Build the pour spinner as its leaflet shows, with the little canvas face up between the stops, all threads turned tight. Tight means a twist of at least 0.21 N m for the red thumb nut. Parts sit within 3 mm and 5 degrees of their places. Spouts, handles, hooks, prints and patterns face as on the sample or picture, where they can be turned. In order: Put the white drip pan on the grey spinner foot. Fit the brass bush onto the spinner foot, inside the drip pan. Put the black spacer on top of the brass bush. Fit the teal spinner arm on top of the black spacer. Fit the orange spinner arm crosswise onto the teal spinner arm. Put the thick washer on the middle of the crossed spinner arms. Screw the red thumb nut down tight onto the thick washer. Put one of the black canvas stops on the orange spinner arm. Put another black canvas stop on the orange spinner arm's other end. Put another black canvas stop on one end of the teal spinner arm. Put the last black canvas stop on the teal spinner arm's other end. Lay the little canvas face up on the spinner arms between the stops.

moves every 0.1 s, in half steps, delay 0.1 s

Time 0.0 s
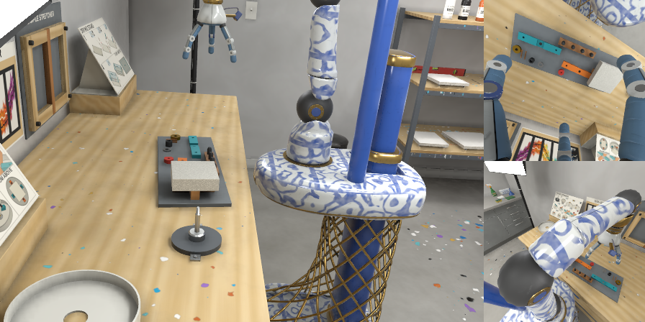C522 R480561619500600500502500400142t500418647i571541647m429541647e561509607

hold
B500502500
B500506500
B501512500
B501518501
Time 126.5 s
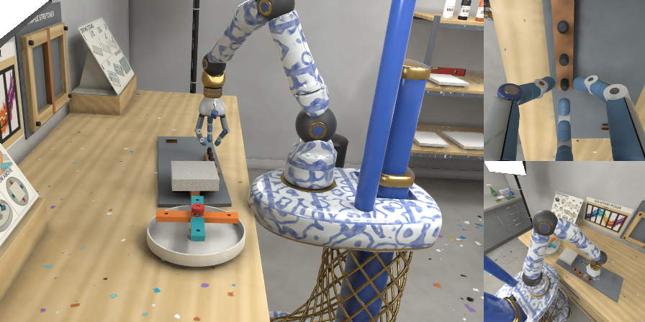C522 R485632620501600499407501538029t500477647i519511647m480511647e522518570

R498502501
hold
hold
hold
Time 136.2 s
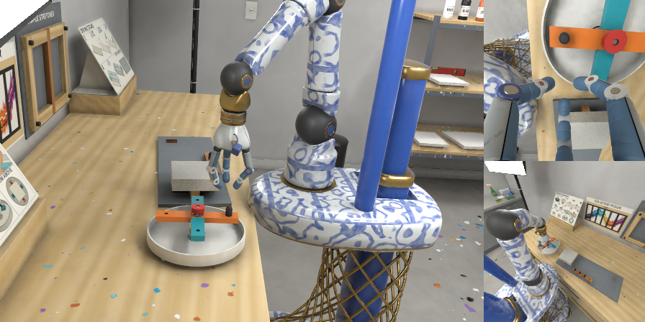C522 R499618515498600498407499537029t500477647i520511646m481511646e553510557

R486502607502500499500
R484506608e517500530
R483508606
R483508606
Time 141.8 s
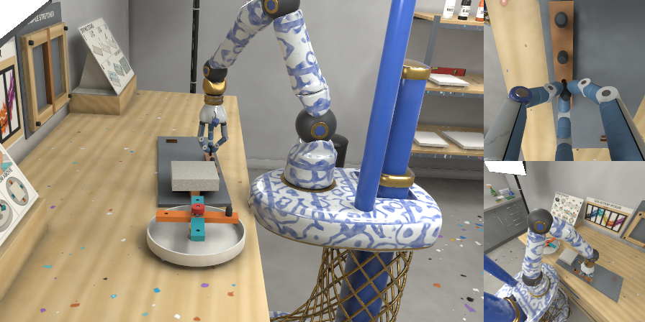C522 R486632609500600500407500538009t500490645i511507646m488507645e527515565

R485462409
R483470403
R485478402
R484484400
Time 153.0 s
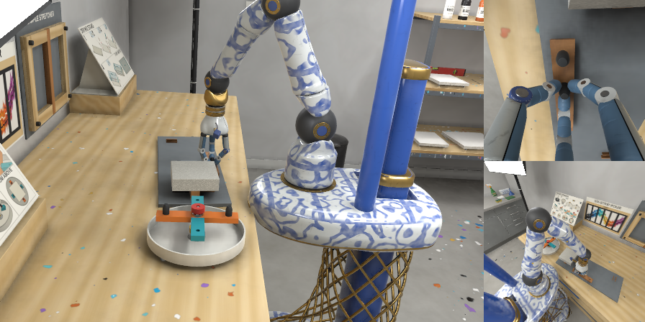C522 R487640600500600500407500538011t500487647i512507647m487507647e526516562

Rt500526482i468482471m532482473
hold
hold
R500488500t500524484
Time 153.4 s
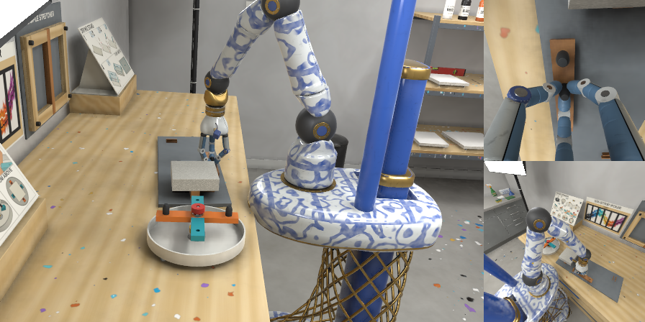C522 R487640600500600500407500538009t500488645i511506646m488507646e526516562

R499474498
R499460493
R499446483
R499438454
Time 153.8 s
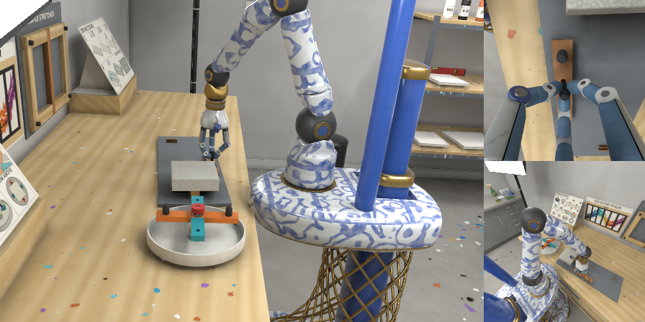C522 R487633599500600500407500538009t500488645i511506646m488507646e531514562

R499438426502498499500
R501448409
R500462402
R500470395
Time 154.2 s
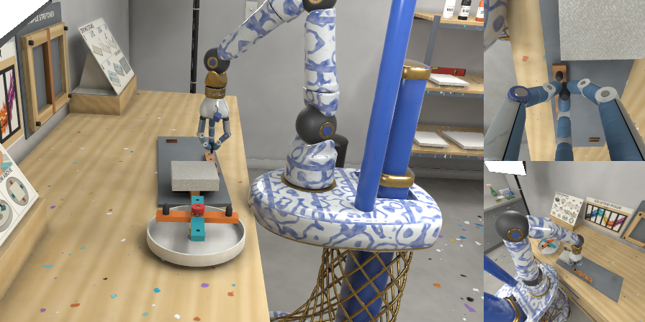C522 R487621582500600501407499537009t500488645i511506646m488507646e549510564

R500476392
R501482393
R498486393
R499488390
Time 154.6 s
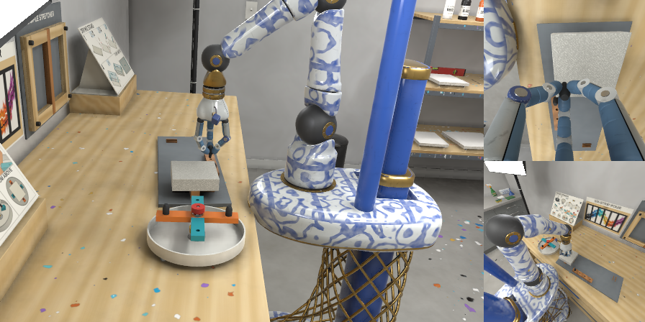C522 R487616558500600501407499537009t500488645i511506646m488507646e555509565

R500490389
R500494389
R499498390
R499500390
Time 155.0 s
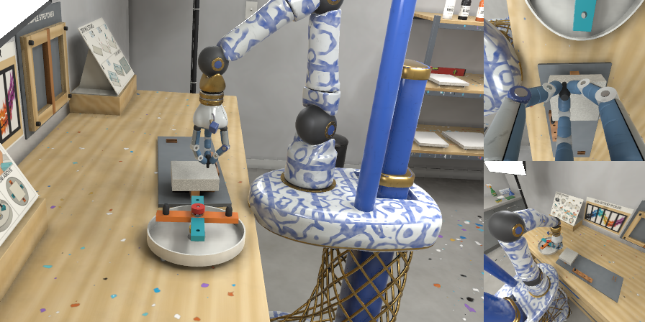C522 R486614534500600501407499537009t500488645i511506646m488507646e552509561

R499502390
R500504389
R500506389
R498510389
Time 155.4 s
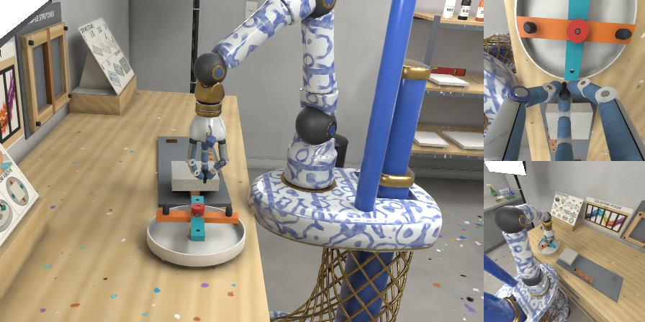C522 R486614510500600501407499537009t500488645i510506646m488507646e546511551

R498514389e472522430
R499520390
R499526398
R498532422
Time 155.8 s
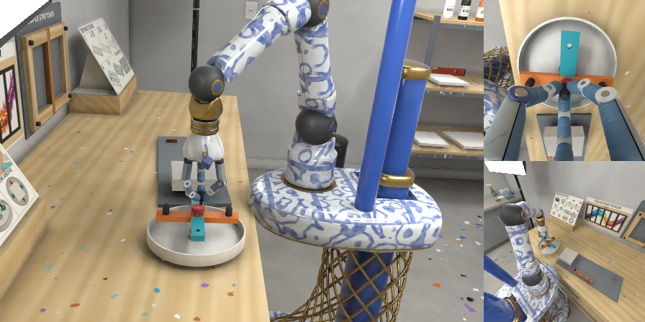C522 R485617486500600501407499537009t500488645i510506646m488507646e540515536

R500532449
R500522474
hold
hold
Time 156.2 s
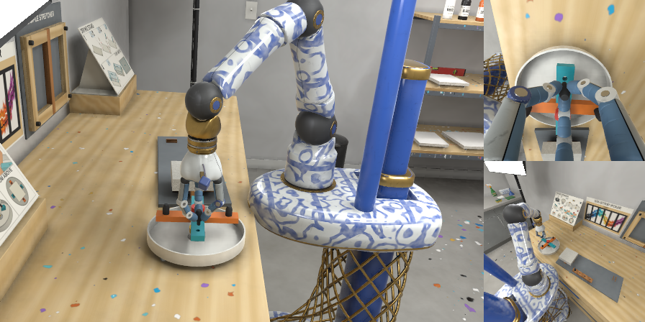C522 R485622477500600500407499537009t500488645i510506646m488507646e536520527

hold
R499504498
R500508497
R500510497
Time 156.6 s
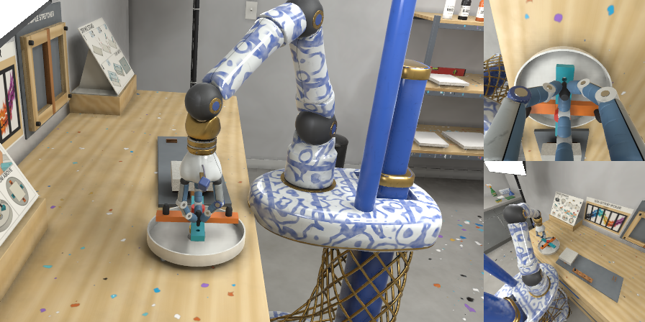C522 R485623476500600500407500537009t500488645i510506646m488507646e535520527

R500510500
R500514500
R500516500
R500510500
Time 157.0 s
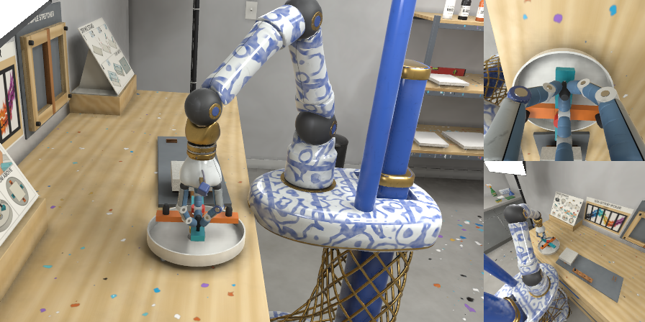C522 R485626476500600500407500537009t500488645i510506646m488507646e535521526

R500504500
hold
hold
R500506500
R500512500
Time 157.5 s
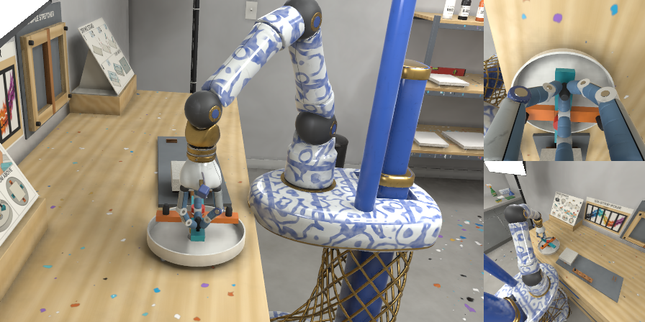C522 R485626476499600500407500537009t500488645i510506646m488507646e534521526

R500514500
R500514500
R500516500
R500516500
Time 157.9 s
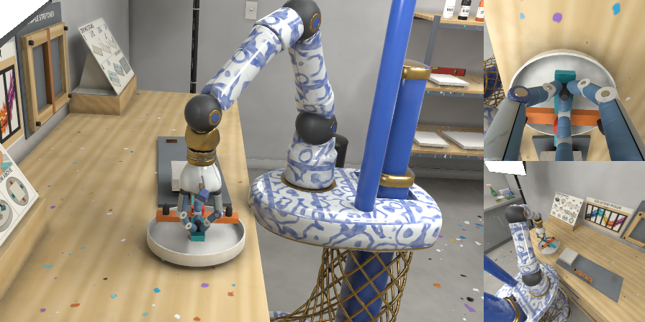C522 R485629476499600500407500537009t500488645i510507646m488507646e534522525

R500514500
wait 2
R500506500
R500500500t500519489i475485482m525486482
R500500500t500507497i491495495m509495495
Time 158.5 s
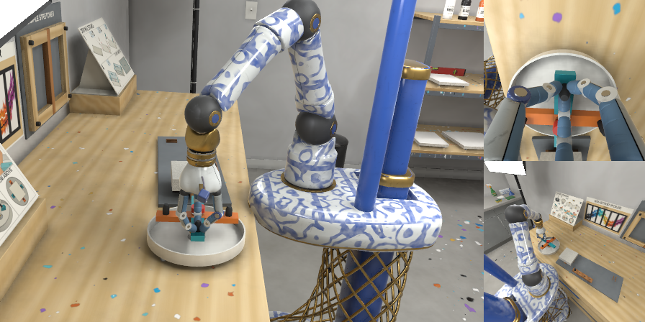C522 R485629476499600500407500537009t500488645i510506645m488506645e534522525

Rt500499500i500501500m500500501
Rt500499500i501500500m499500500
Rt500498499i501500499m499500499
Rt500498499i501501499m499501499
Rt500495500i505503500m496503500
Rt500493501i507504501m495504501
